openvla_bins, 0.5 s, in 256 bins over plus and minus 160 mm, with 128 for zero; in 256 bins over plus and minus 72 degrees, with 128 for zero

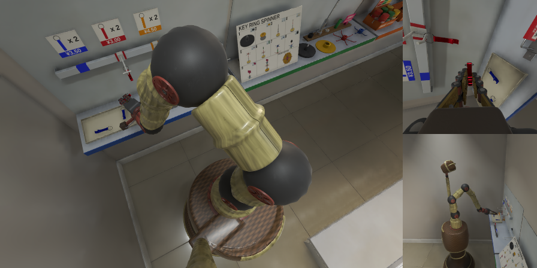R -347 -152 826, -62 -41 67, 39 57 72, 11. Base. Camera 826, 0 -45 -89

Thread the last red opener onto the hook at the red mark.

146 118 85 124 89 186 1 128 128 128
